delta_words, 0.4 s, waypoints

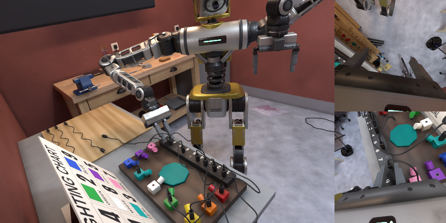R -67 453 637, 36 71 -61, -86 0 -51, 22. L 350 264 715, 0 100 0, 97 0 -23, 110. Base. Camera 524, -7 47 88, 99 15 0

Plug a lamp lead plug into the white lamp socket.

R left 39 up 85 away 34 tipaway 9 ccw 3 tipleft 11 L right 0 B500500500
